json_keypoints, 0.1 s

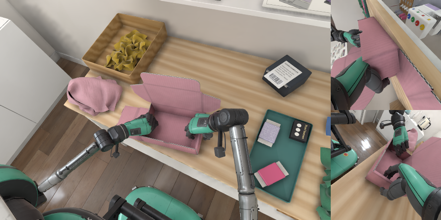R 487 -87 44, 1 -3 -100, -18 98 -3, 31, tips 16 28 123, 24 73 125, 6 73 125, -10 40 63, -21 40 56. L 487 141 37, 85 22 -47, -22 97 5, 0, tips 16 -39 107, 19 -53 107, 6 -45 62, -10 -43 56, -22 -42 51. Base. Camera 273 -211 776, 32 36 -88, 46 -87 -19
{"right": {"points": [485.9, -84.1, 163.7, 491.3, -112.3, 44.5, 482.0, -62.5, 43.0], "thumb": [15.9, 27.7, 123.2], "index": [23.8, 73.4, 124.9], "middle": [6.3, 73.3, 125.1], "ring": [-9.6, 40.4, 62.7], "little": [-20.9, 40.1, 56.4]}, "left": {"points": [384.7, 113.9, 93.5, 484.8, 150.3, 37.3, 489.3, 130.8, 36.3], "thumb": [16.4, -39.1, 106.9], "index": [19.3, -52.9, 107.1], "middle": [6.5, -45.5, 62.3], "ring": [-9.7, -43.5, 56.3], "little": [-21.9, -42.0, 51.0]}, "base": [0.0, 0.0, 0.000]}

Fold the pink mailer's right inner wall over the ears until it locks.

{"right": {"points": [487.4, -88.0, 165.8, 492.3, -113.1, 46.3, 483.8, -67.7, 45.3], "thumb": [15.9, 28.7, 123.0], "index": [23.8, 70.4, 124.9], "middle": [6.3, 68.2, 124.0], "ring": [-9.7, 40.4, 62.7], "little": [-20.6, 40.2, 56.3]}, "left": {"points": [383.1, 114.8, 83.0, 484.9, 151.7, 30.5, 489.4, 132.3, 29.3], "thumb": [20.4, -60.0, 91.9], "index": [23.3, -34.9, 92.2], "ring": [-9.8, -43.6, 56.1], "little": [-21.6, -42.0, 50.9]}, "base": [0.0, -0.1, 0.000]}
